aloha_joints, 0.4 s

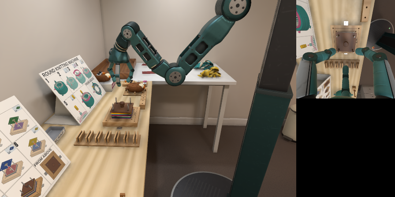R joints -29 31 111 -20 -104 -161, 503 187 210, 2 -1 -100, -100 3 -2, 60, tips 0 -38 152, 33 19 153, -33 19 152. Torso joints 695. Base. Camera -50 853 503, 47 -78 -41, -86 -51 -1
[-0.500, 0.545, 1.930, -0.352, -1.815, -2.818, 0.41, 0.000, -0.038, 0.152, 0.033, 0.019, 0.153, -0.033, 0.019, 0.152, 0.695, 0.000, 0.000, 0.000]

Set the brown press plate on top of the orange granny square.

done
